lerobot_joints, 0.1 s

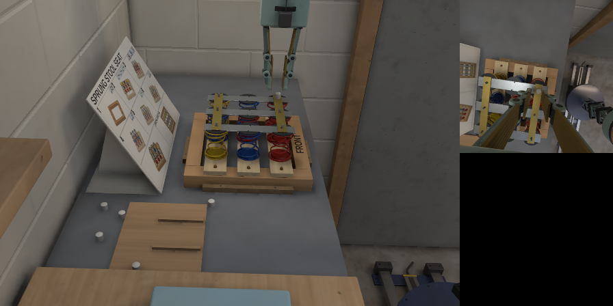R joints 39 32 110 0 38 68, 580 -448 1048, 0 0 -100, -96 29 0, 30. Torso joints 171. Base. Camera 1049 648 1575, -24 -80 -55, -96 28 2
{"j1.pos": 39.1, "j2.pos": 31.9, "j3.pos": 109.7, "j4.pos": -0.1, "j5.pos": 38.3, "j6.pos": 67.9, "grip.pos": 17, "t1.pos": 171.3, "forward.pos": 0.0, "left.pos": 0.0, "turn_left.pos": 0.0}

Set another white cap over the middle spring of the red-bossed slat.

{"j1.pos": 36.4, "j2.pos": 31.9, "j3.pos": 107.0, "j4.pos": -0.2, "j5.pos": 41.3, "j6.pos": 70.7, "grip.pos": 17, "t1.pos": 171.3, "forward.pos": 0.0, "left.pos": 0.0, "turn_left.pos": 0.0}
